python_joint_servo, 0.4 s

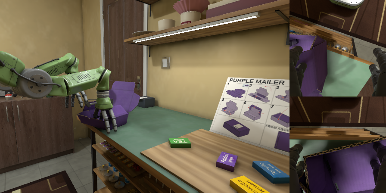R joints -18 1 42 58 42 -124 -31, 509 -68 856, 1 -2 -100, -3 100 -2, 126, tips 19 -74 147, 18 74 146, -18 74 146, -18 -74 147. L joints 0 -21 56 80 69 -147 -12, 449 160 933, 4 -16 -99, -27 95 -17, 126, tips 18 74 147, 18 -74 147, -18 -71 147, -18 74 147. Torso joints 767. Base. Camera 159 -803 1136, 63 76 -16, 77 -64 1
right.servo_j([-0.307, 0.009, 0.730, 1.004, 0.735, -2.171, -0.537])
right.gripper.move(0.126)
right.move_thumb(0.019, -0.074, 0.147)
right.move_index(0.018, 0.074, 0.146)
right.move_middle(-0.018, 0.074, 0.146)
right.move_ring(-0.018, -0.074, 0.147)
left.servo_j([0.006, -0.367, 0.981, 1.391, 1.204, -2.559, -0.202])
left.gripper.move(0.126)
left.move_thumb(0.018, 0.074, 0.147)
left.move_index(0.018, -0.074, 0.147)
left.move_middle(-0.018, -0.071, 0.147)
left.move_ring(-0.018, 0.074, 0.147)
torso.move(0.767)
base.move(0.000, 0.000, 0.000)

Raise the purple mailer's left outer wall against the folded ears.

right.servo_j([-0.319, 0.018, 0.716, 0.993, 0.707, -2.165, -0.530])
right.gripper.move(0.117)
right.move_index(0.018, 0.069, 0.149)
right.move_middle(-0.018, 0.072, 0.148)
right.move_ring(-0.018, -0.073, 0.147)
left.servo_j([0.161, -0.410, 0.972, 1.435, 1.271, -2.567, -0.328])
left.move_index(0.018, -0.074, 0.146)
left.move_middle(-0.018, -0.077, 0.145)
